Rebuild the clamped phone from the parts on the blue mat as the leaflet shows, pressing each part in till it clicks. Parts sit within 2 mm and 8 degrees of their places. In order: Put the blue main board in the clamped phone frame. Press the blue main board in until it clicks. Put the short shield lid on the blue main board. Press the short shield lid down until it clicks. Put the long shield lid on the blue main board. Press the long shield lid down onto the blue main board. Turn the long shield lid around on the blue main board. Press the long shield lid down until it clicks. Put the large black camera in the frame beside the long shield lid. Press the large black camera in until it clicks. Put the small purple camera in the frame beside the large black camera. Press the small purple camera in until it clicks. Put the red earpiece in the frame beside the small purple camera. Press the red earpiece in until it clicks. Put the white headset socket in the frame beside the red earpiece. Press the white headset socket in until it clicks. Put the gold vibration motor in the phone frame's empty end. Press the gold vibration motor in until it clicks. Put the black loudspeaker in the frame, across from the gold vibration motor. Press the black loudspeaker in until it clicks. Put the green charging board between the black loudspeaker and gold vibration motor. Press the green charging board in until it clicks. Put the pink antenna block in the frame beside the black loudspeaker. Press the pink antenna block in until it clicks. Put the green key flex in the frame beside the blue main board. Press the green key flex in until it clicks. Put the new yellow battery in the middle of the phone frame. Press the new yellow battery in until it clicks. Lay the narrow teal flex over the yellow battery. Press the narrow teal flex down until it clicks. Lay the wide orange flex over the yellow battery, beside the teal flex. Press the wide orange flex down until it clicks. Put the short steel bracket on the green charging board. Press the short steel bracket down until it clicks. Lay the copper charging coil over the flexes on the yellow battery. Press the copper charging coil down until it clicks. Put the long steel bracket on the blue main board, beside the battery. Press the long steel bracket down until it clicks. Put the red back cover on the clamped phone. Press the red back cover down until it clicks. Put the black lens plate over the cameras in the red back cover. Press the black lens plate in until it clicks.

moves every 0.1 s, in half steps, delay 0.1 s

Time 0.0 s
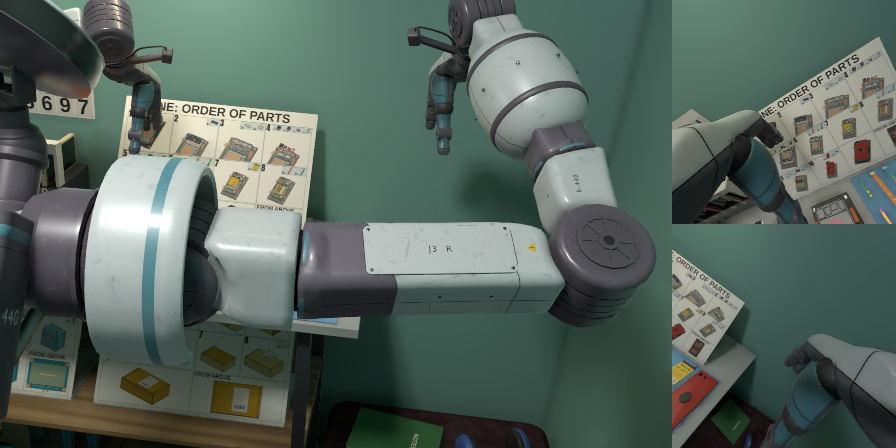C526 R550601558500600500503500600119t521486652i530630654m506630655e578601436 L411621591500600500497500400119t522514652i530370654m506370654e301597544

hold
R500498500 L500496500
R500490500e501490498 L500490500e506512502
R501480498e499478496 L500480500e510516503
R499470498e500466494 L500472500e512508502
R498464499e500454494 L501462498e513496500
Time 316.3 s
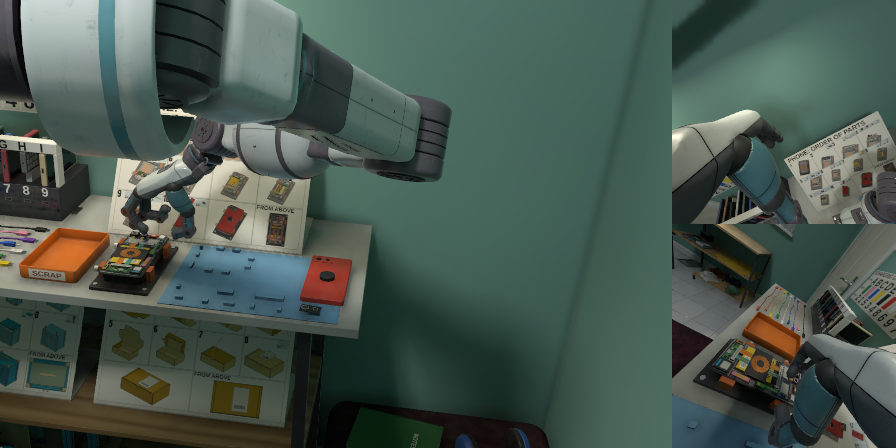C526 R422669573500600501402499522029t524524634i524593636m508554593e528585497 L411554591501600500497500400119t522514652i530370654m506370654e316555529

R524502497500508500500t501506499i501495499e520490489
R541502496500512500500t501507500
R552500493500516500500t500504500i500495500
R566500489500524500500t500502500i501495500
R577500488500532500500t500501500
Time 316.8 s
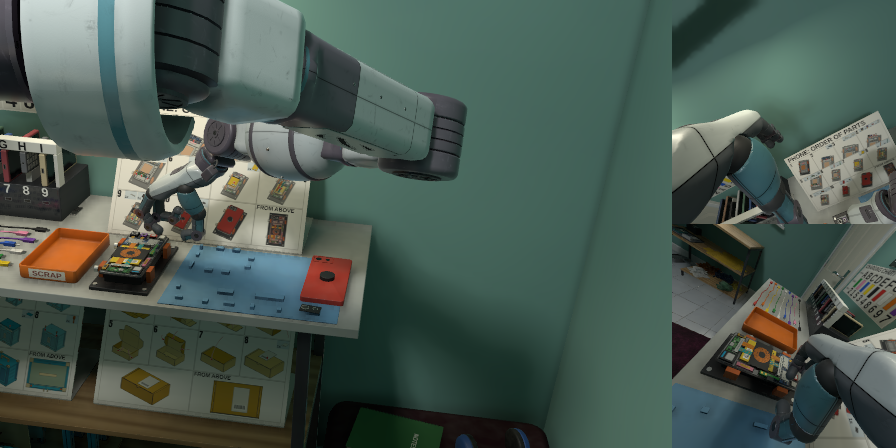C526 R432669572500600501405500533020t524530633i525587635m508554593e537582490 L411554591501600500497500400119t522514652i530370654m506370654e316555529

R588500487500542500500t500502500i500497500
R596500485500550500500t500502500e563478436
R601502483500556500500t500500499i500498500m500500499
R604502481500558500500t500499500i500500501m500500501
R604502481500560500500t500499500i500499500m500500501
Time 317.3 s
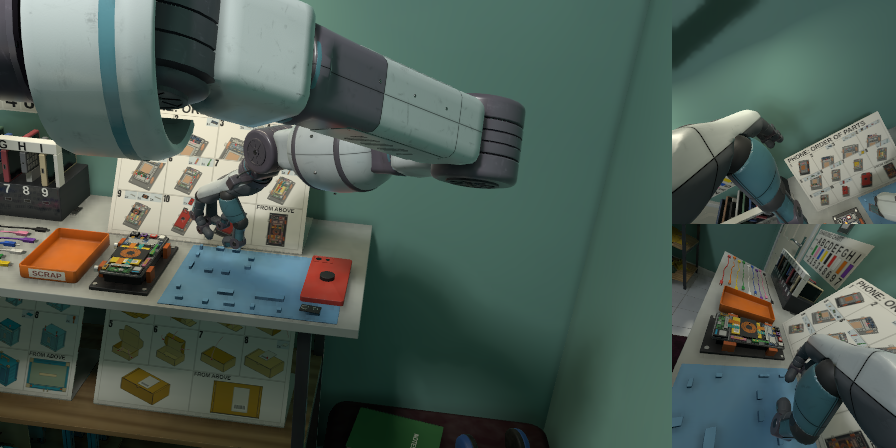C526 R457669567500600500429500570016t524532633i526583635m508554592e553578471 L411554591501600500497500400119t522514652i530370654m506370654e316555529

R603500483500562500500t500502500i500498499m500500498
R603502483501562498500t500502500i500500499m500501500
R603502483501560498500i500501500m500500501
R601502483501556498500m500500501e527490446
R598502482501550498500e524484455
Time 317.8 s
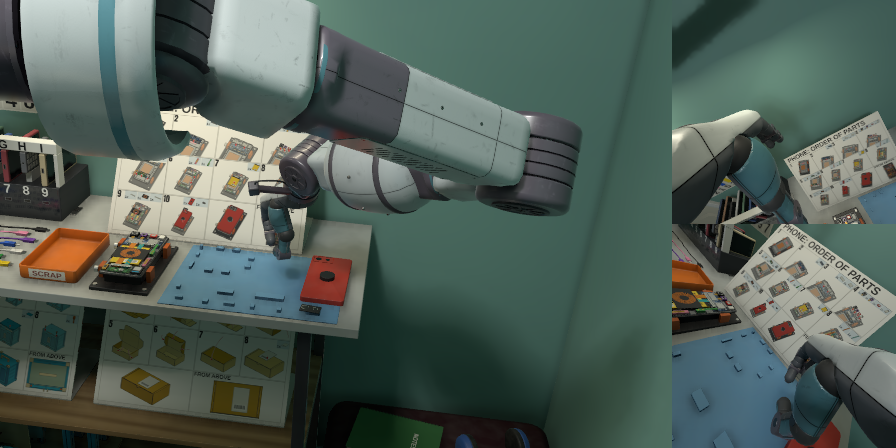C526 R482669563500600500473500596015t524533633i526582635m508555593e562578456 L411554591501600500497500400119t522514652i530370654m506370654e316555529

R588504485501540498500
R575508487498532499500
R561512491498524499500
R547520491501514498500
R529524494501508498500
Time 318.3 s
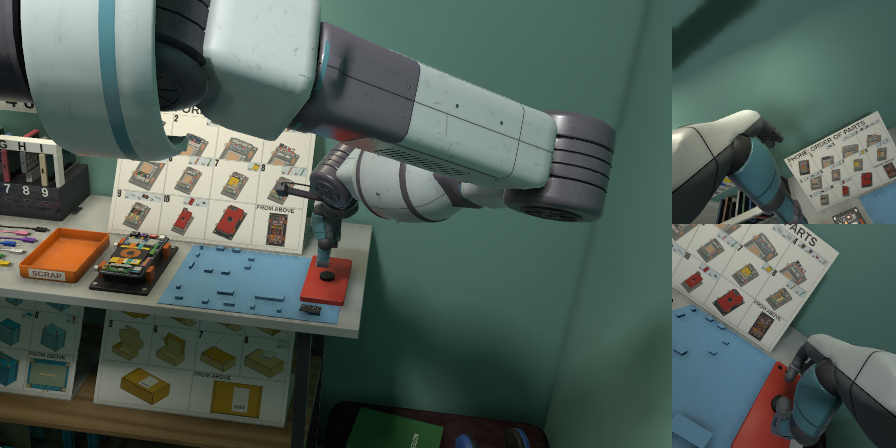C526 R505670559499600499509501600015t524534633i526583635m508554593e567574445 L411553591501600500497500400119t522514652i530370654m506370654e316555529

R513522498
R502514501
hold
hold
hold
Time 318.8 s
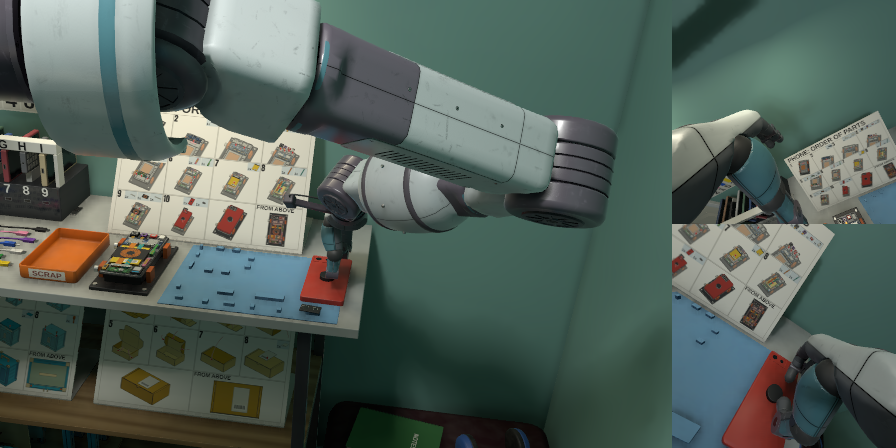C526 R508674559500600499511501599015t524534633i526583635m508554593e566575445 L411554591501600500497500400119t522514652i530370654m506370654e316555529

hold
R496506501
R491512501
R492516500
R496516501
R498514501
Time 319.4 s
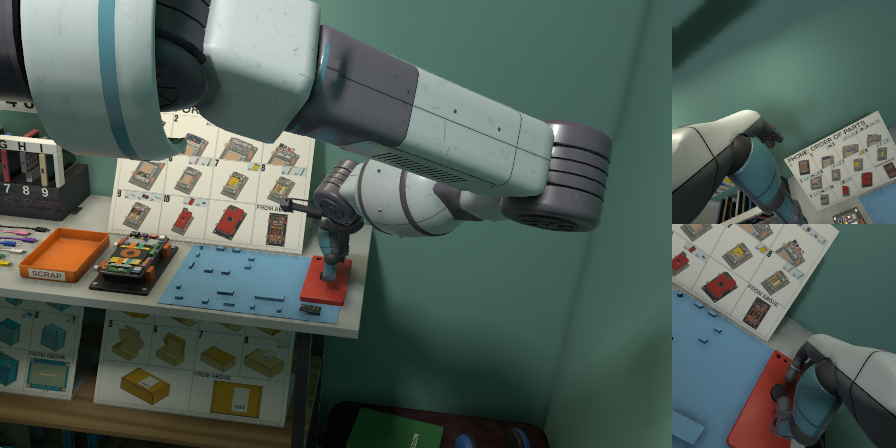C526 R507677559500600499512501599015t524534633i526583635m508554593e565577446 L411554591501600500497500400119t522514652i530370654m506370654e316555529

R498510499
R499508498
hold
R500502500
hold
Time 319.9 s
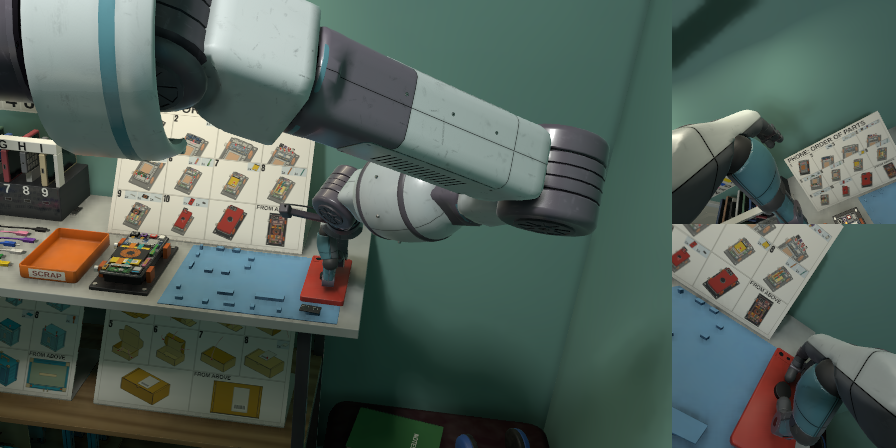C526 R507679559500600499511501599015t524534633i526583635m508554593e565578446 L411554591501600500497500400119t522514652i530370654m506370654e316555529

hold
Rt500501500i500499500
Rt500505500i501495500
hold
Ri501495500
Rt500498500i500499500
Rt500500499i500498499m500500498
Rt500501498m500500496
Rt500503499i500497499
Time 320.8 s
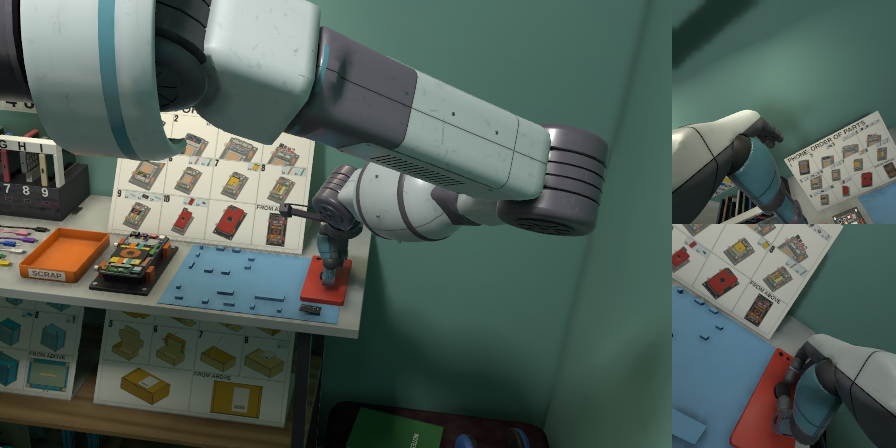C526 R507679559500600499511501599011t524536633i526579635m508554592e565578446 L411554591501600500497500400119t522514652i530370654m506370654e316555529

Rm500500496
Ri500496499m500500496
Rt500503499m500500496
R500500500
R500490500m500500498
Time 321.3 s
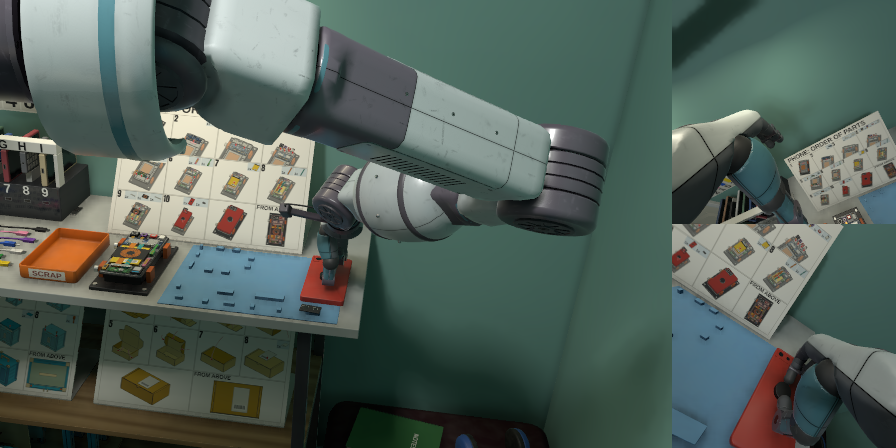C526 R507679559500600499511501599010t524536633i526579635m508554585e565578446 L411554591501600500497500400119t522514652i530370654m506370654e316555529

R500476500
R496458501t501504499i501496499
R487452500t501505498m500500498e507478504
R462458501t501506498i501495498e500490515
R434470503i501494497m500501497e488512526
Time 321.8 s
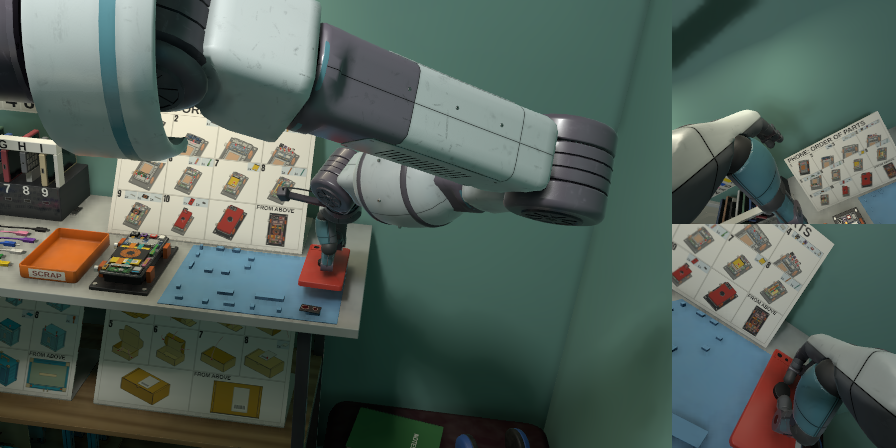C526 R503669559500600500512500599010t524536633i526578636m509555582e566575446 L411554591500600500497500400119t522514652i530370654m506370654e316555529

R411486504e474532536
R400496505t500506498m500501497e466542544
R396500506e460546549
R394500503e456548549
R393500503e451548550
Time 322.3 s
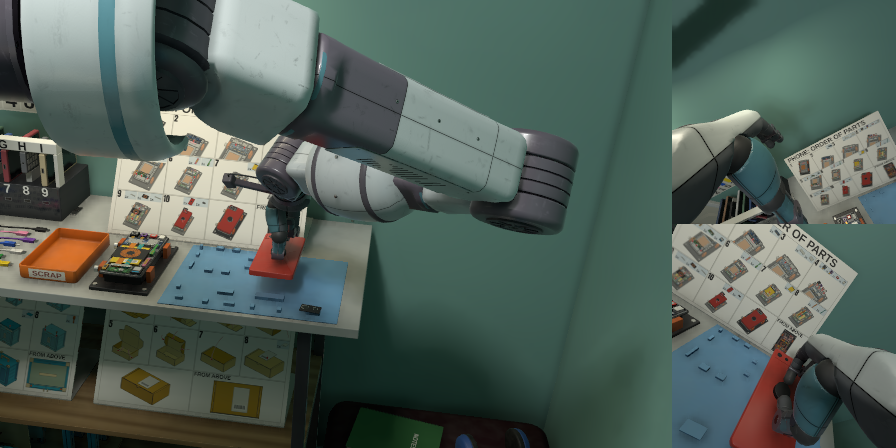C526 R476667560500600499511501599010t524536633i526578635m509556579e557586458 L411554591500600500497500400119t522514652i530370654m506370654e316555529

R394500503e449546551
R394500503500498500500e444546552
R394500503e441544551
R393498503e436542552
R394498503e432542552
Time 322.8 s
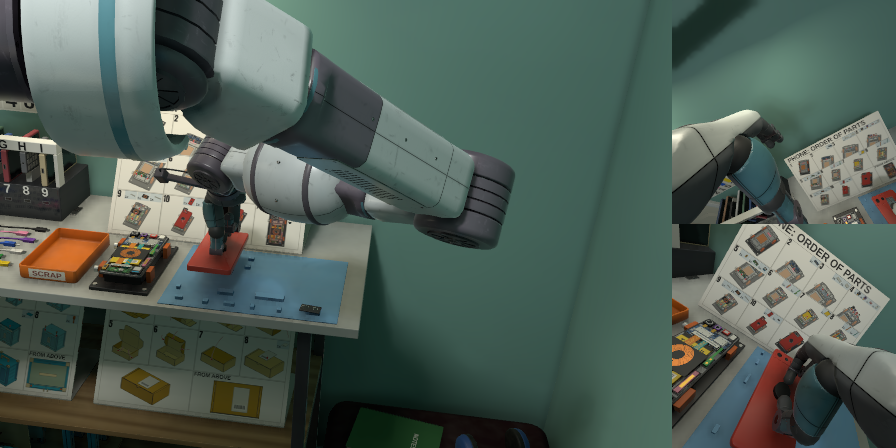C526 R448667561500600500511500599010t524536633i526578635m509556579e542598472 L411553591500600500497500400119t522514652i530370654m506370654e316555529

R395500502e429540549
R399500503e427536547
R407498503e431530542
R418502500500498500500e437526535
R432502502e448520528
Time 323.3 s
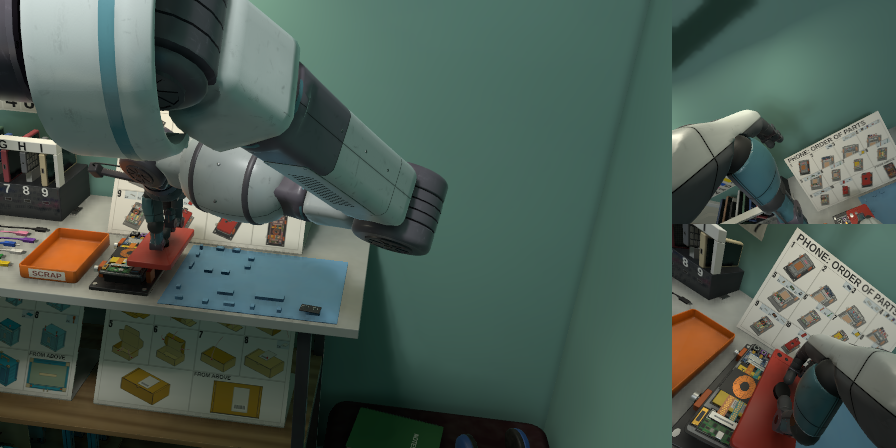C526 R422667562500600499510501599010t524536633i526578635m509556579e523607484 L411554591500600500497500400119t522514652i530370654m506370654e316555529

R447502503
R462508501
R477512499
R490508499
R498502499
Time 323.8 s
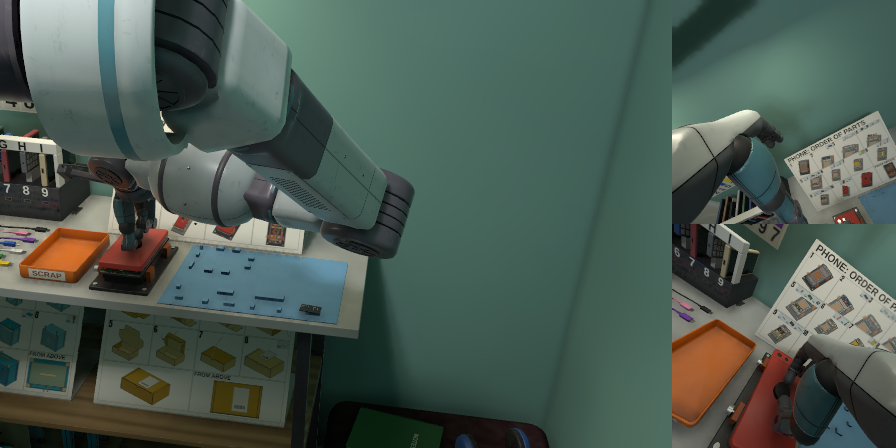C526 R412669562500600500510500600010t524536633i526578635m509556579e515610487 L411554591501600500497500400119t522514652i530370654m506370654e316555529

hold
hold
hold
R500502500504502499500
R502504499507504498500
R501506496
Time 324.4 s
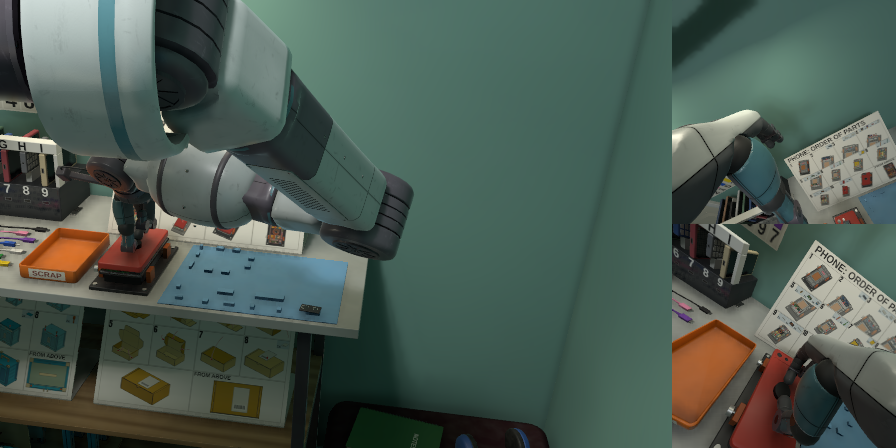C526 R413669562501600502511498599010t524536633i526578635m509556579e515611486 L411554591501600500497500400119t522514652i530370654m506370654e316555529

R501506498
R500506500501500498500
R500504500
hold
hold
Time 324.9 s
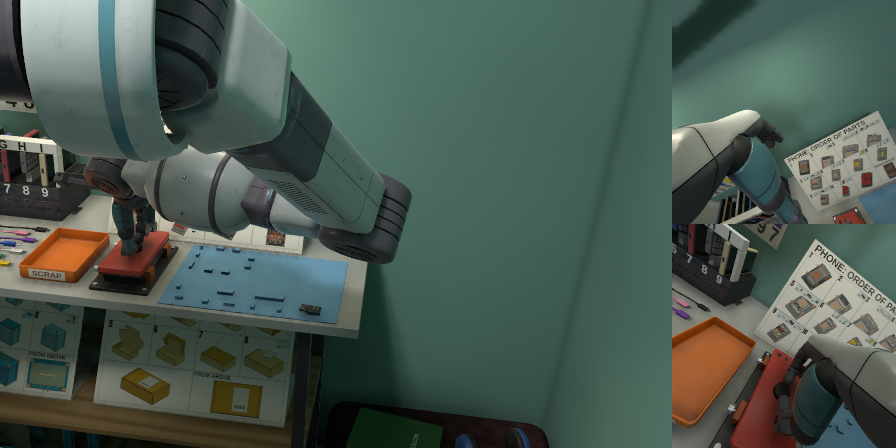C526 R413670562502600503511497599010t524536633i526578635m509556579e515612486 L411554591501600500497500400119t522514652i530370654m506370654e316555529

R500500500t500503499i500497499
Rt499500500i500499500
Rt500499500i500501500
hold
Rt500498500i500502500
Rt500498500i499504500m500499505
Rm500500507
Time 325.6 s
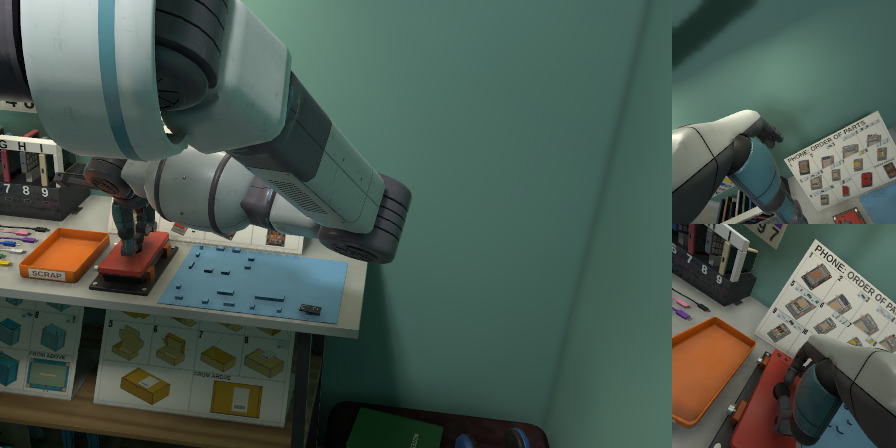C526 R413670562502600503511497599012t524535633i526579636m509556579e515612486 L411554591501600500497500400119t522514652i530370654m506370654e316555529

Ri500502500m500500507
Rm500500507
Rm500499506
Rm500499505
R500498500m500500503
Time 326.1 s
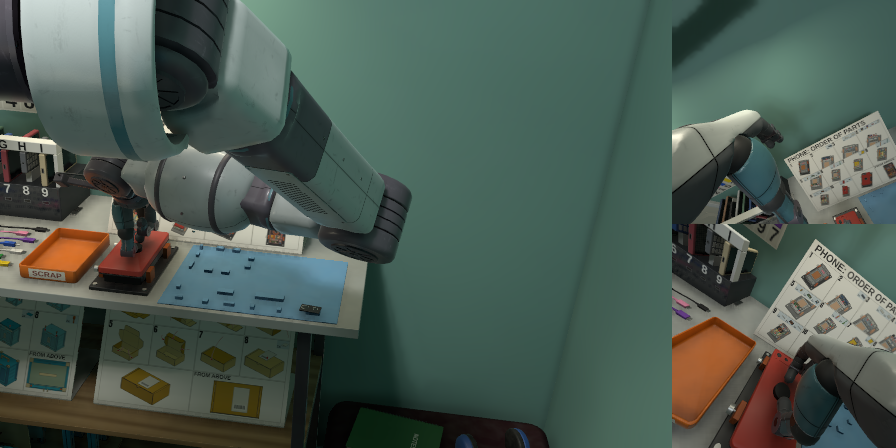C526 R413670562502600503511497599014t524534633i526582636m509555590e515612486 L411554591501600500497500400119t522514652i530370654m506370654e316555529

R500494500m500500502
R500490500
R500488494
R499492481498500501500
R500498473495500503500e507498496
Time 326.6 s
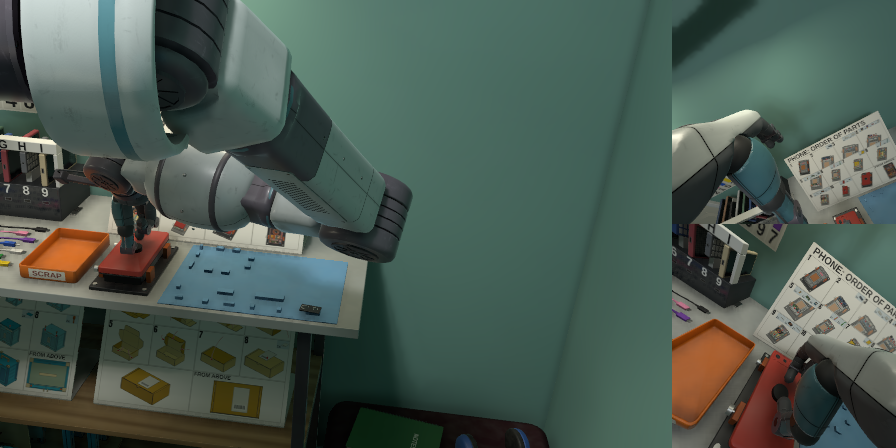C526 R413668561502600503511497599014t524534633i526582636m509554593e516611486 L411554591501600500497500400119t522514652i530370654m506370654e316555529

R500502471496500501500
R498504479496500501500
R497508489
R499510498
R500514500
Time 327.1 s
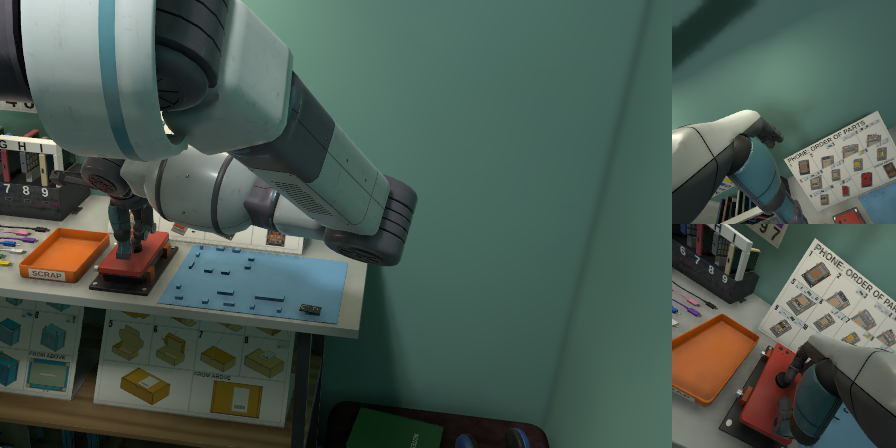C526 R412669555500600500511500599014t524534633i526582636m509554593e517612484 L411554591501600500497500400119t522514652i530370654m506370654e316555529

R500518500
R500526500
R501528498
Ri499503504
R499516496
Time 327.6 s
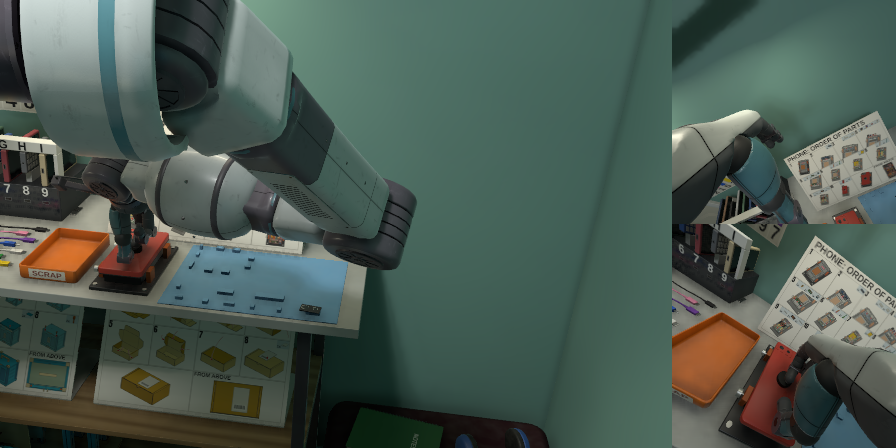C526 R413671556500600501512499599013t524534633i527580632m509554593e516613483 L411554591500600500497500400119t522514652i530370654m506370654e316555529

R499502496i498504505
R501490496i498504505e501492509
R502480499i499503505e503486511
R506478502
R506480500i500499499
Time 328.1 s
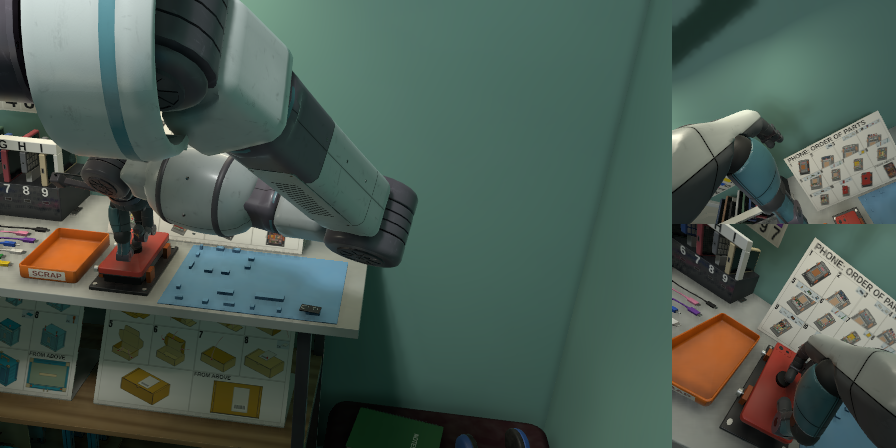C526 R413668555500600500511500599015t524534633i525584638m509554593e517611485 L411554592501600500497500400119t522514652i530370654m506370654e316555529

R507488498i501498497
hold
R502500501t500501500
hold
hold
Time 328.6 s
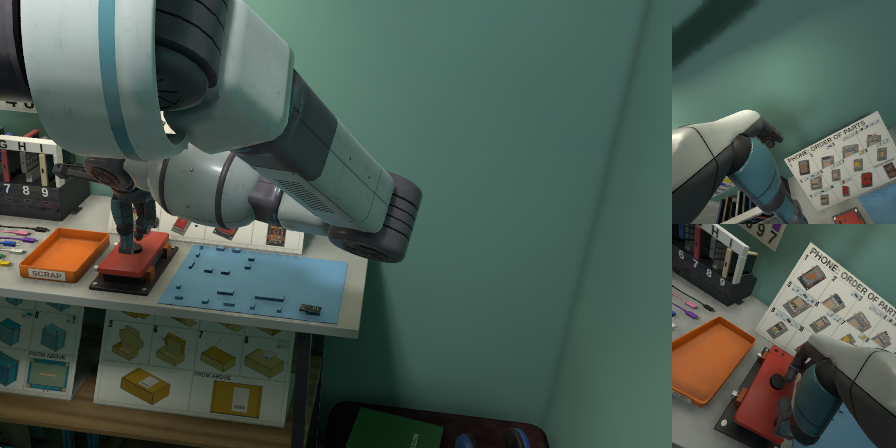C526 R414666555500600499511500599014t524534633i526582635m509554593e518610485 L411554591501600500497500400119t522514652i530370654m506370654e316555529

hold
R512500495t500502500i500497500
R526500491t501501499i500498499
R543502488500502500500t500503499i500497499m500500497
R555502483500504500500t500501500i500499500m500500501e545484474
R569500479500504500500t500499500m500500501e559478466
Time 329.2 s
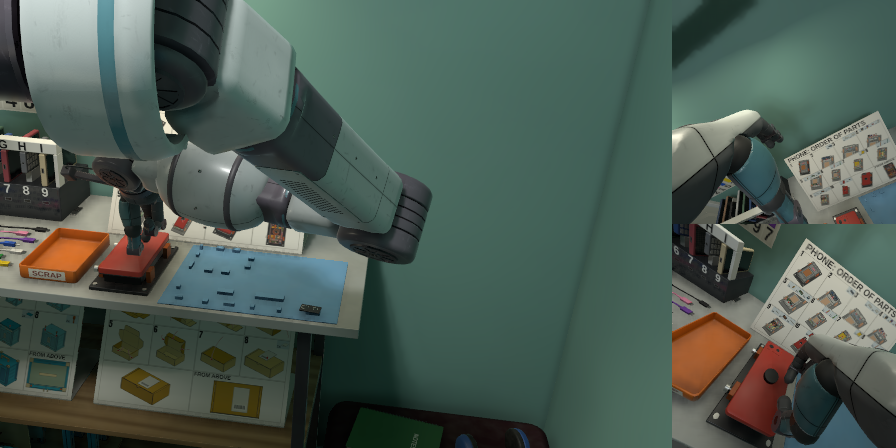C526 R419666554501600499512500599011t524536633i526580635m509554592e523609482 L411554591501600500497500400119t522514652i530370654m506370654e316555529

R580500478500504500500t500501499i500497499m500500499e565474457
R592502474500506500500t500501500i500499500m500501500e571470446
R601500470500508500500i500499500m500500499e574464441
R604500469500510500500t500500501i500501501m500500501e574460437
R604502469500510500500e572456436
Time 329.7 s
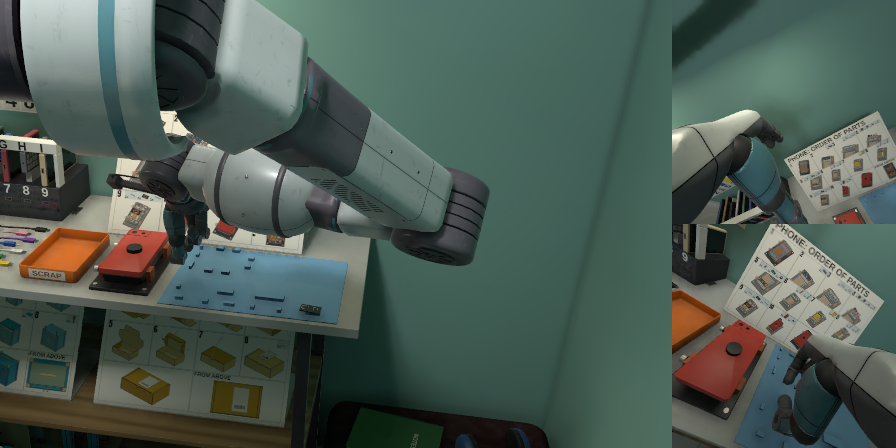C526 R445666546501600500518500598009t524537633i526578635m509555592e545599465 L411554591501600500497500400119t522514652i530370654m506370654e316555529

R603500471498508499500m500500501
R605502469498508499500
R605500469500510500500
R605500469500510500500e557436436
R604500469500508500500e552430439
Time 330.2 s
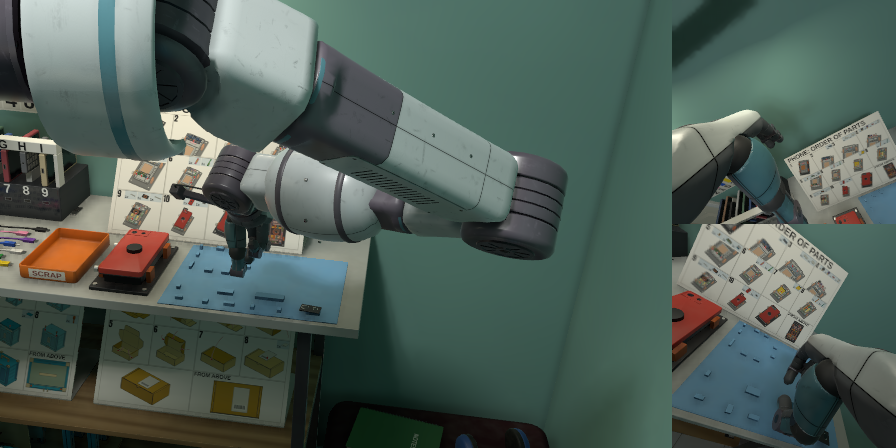C526 R473666538500600500527500596009t524537633i526579635m509554593e562585447 L411554591501600500497500400119t522514652i530370654m506370654e316555529

R603502471500506500500e546432439
R594508472498506499500e538440445
R581514474
R555524485500502500500
R532540491
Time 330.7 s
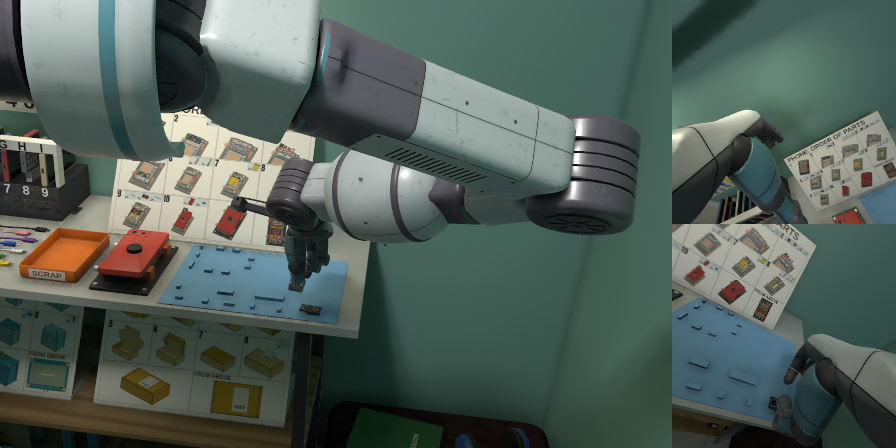C526 R496667531501600499531500595009t524537633i526579635m509554593e570571435 L411554591501600500497500400119t522514652i530370654m506370654e316555529

R514538496500502500500
R504528499
R498516499
hold
R500500500
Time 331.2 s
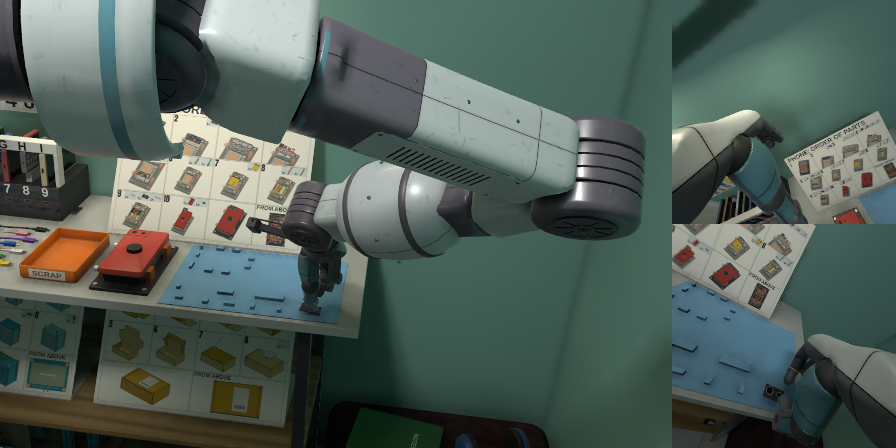C526 R500675529500600499533501595009t524537633i526579635m509554593e570573433 L411554592501600500497500400119t522514652i530370654m506370654e316555529

hold
hold
R497506503
R493514504499500502500
R493518502
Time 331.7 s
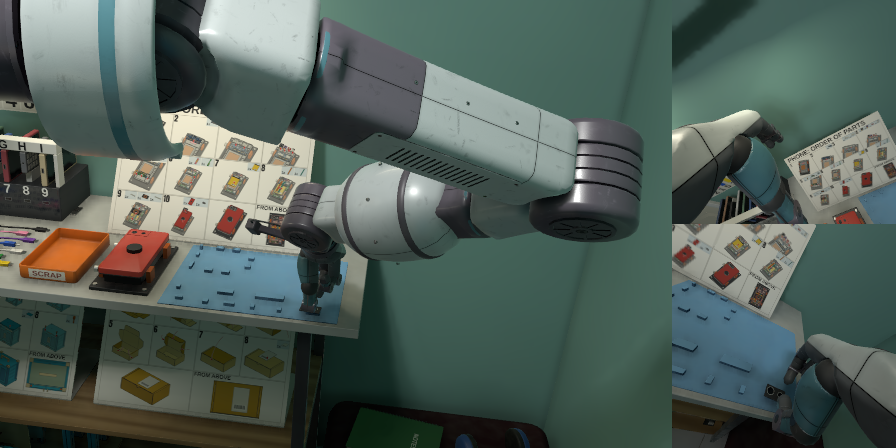C526 R500676530500600499533501595009t524537633i526579635m509554593e570573434 L411554591501600500497500400119t522514652i530370654m506370654e316555529

R496516501
R498512499
R500510500
R500508500
R500506500
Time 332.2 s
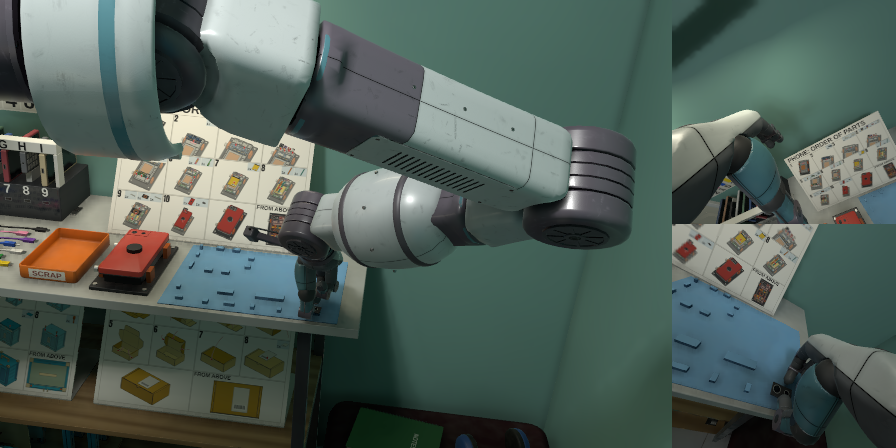C526 R499680530500600499533501595009t524537633i526579635m509554593e569576434 L411554591501600500497500400119t522514652i530370654m506370654e316555529

hold
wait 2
Rt500503500i500497500
Rt500505500i500495500
hold
Rt500503500i501495500
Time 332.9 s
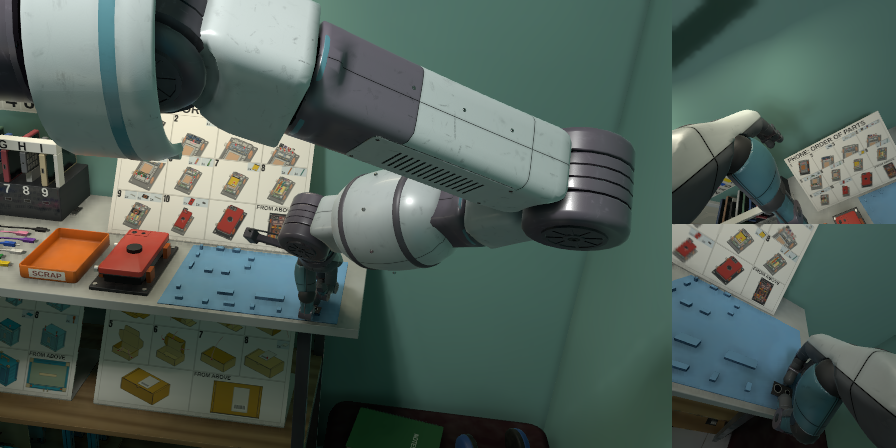C526 R499680530500600499533501595006t524539633i526577635m509554593e569576434 L411554591501600500497500400119t522514652i530370654m506370654e316555529

Rt500500499i500498499m500500499
Rt501502498i501496498m500500496
hold
Rt501505498i501496498m500500496
Rt500505498m500500496
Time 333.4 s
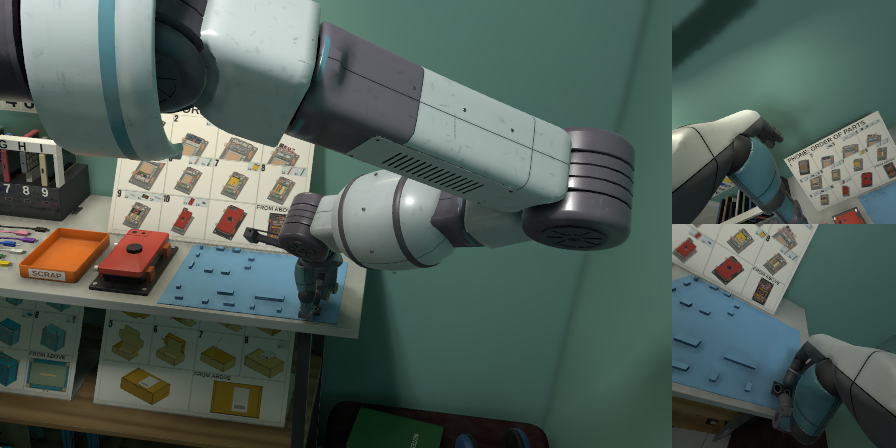C526 R499680530500600499533501595006t525539633i527575636m509555589e569576434 L411554591501600500497500400119t522514652i530370654m506370654e316555529

Rm500500496
Rm500500496
R500494500
R500482500m500500496
R500468500
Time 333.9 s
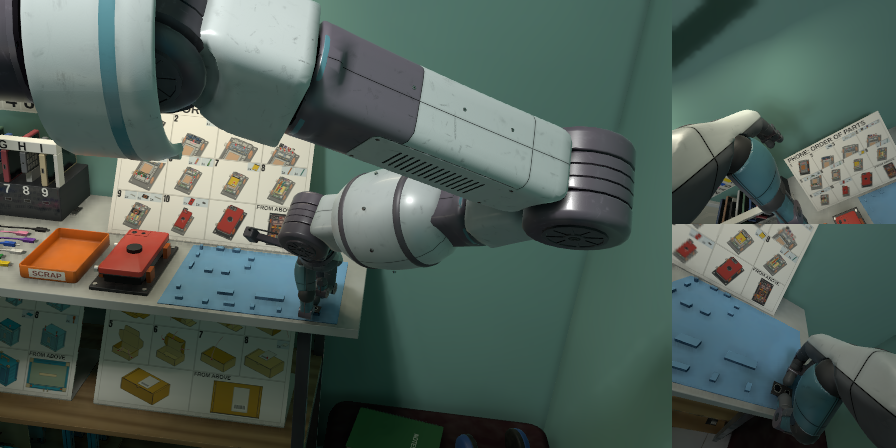C526 R499679530500600499533501595006t524539633i527575636m509555584e569576434 L411554591501600500497500400119t522514652i530370654m506370654e316555529

R498456501
R483452509
R459460523e491508529
R436474537498498499500
R421488547498496499500
